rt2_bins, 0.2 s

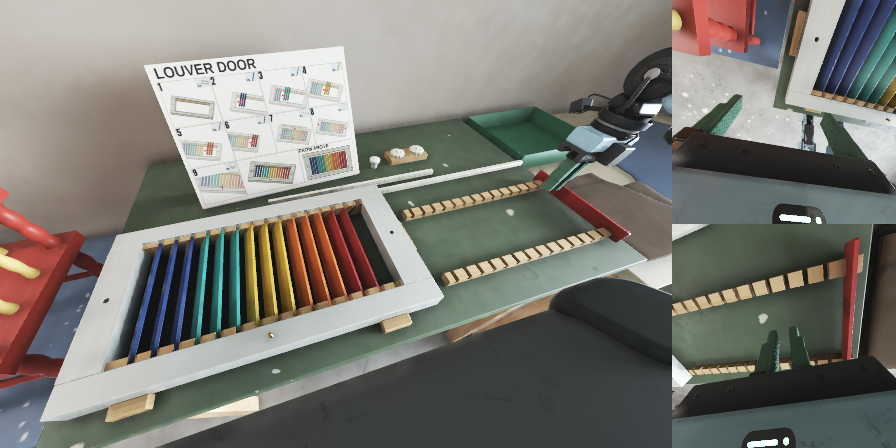R 438 -590 931, 0 14 -99, 0 -99 -14, 16. L 341 351 1029, 0 0 -100, 0 -100 0, 110. Base. Camera 203 -21 1258, 61 -18 -77, -28 -96 0

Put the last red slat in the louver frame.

0 125 85 129 112 129 128 219 128 128 128 128 128 128 0 128 128 128
